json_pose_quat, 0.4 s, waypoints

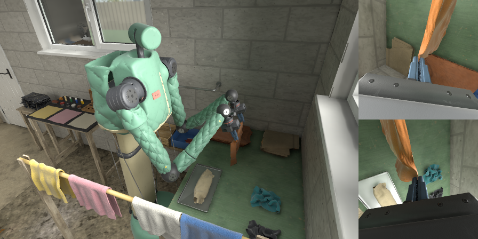R 603 136 1103, 44 0 -90, 90 0 44, 2. L 604 358 1104, 44 0 -90, -90 0 -44, 3. Base. Camera 765 -1029 1974, -37 77 -53, 92 40 -6
{"right": {"position": [0.603, 0.136, 1.103], "rotation": [0.160, 0.688, 0.690, 0.160], "gripper": 0.002}, "left": {"position": [0.604, 0.358, 1.104], "rotation": [0.162, -0.688, 0.689, -0.159], "gripper": 0.003}, "base": [0.000, 0.000, 0.000]}

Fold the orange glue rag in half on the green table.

{"right": {"position": [0.575, 0.135, 1.087], "rotation": [0.161, 0.689, 0.689, 0.158], "gripper": 0.004}, "left": {"position": [0.576, 0.359, 1.087], "rotation": [0.162, -0.688, 0.689, -0.157], "gripper": 0.004}}
